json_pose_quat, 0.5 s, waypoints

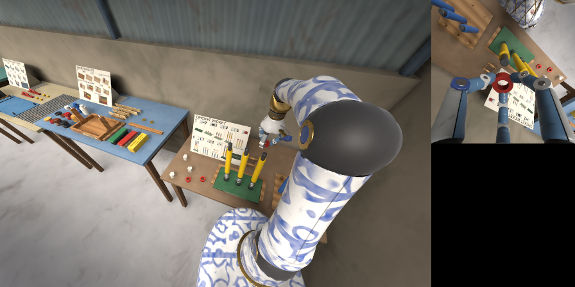R 458 -63 436, 0 0 -100, 17 99 0, 30, tips 0 -23 146, 19 11 146, -21 12 146. Base. Camera 18 153 919, 66 2 -75, 2 -100 0
{"arm": {"position": [0.458, -0.063, 0.436], "rotation": [0.001, 0.084, 0.996, 0.000], "gripper": 0.030, "thumb": [0.000, -0.023, 0.146], "index": [0.019, 0.011, 0.146], "middle": [-0.021, 0.012, 0.146]}, "base": [0.000, 0.000, 0.000]}

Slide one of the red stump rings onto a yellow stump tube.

{"arm": {"position": [0.435, -0.069, 0.413], "rotation": [-0.001, 0.084, 0.996, 0.001], "gripper": 0.016, "thumb": [0.000, -0.002, 0.136], "index": [-0.008, -0.004, 0.128], "middle": [0.006, -0.003, 0.129]}}
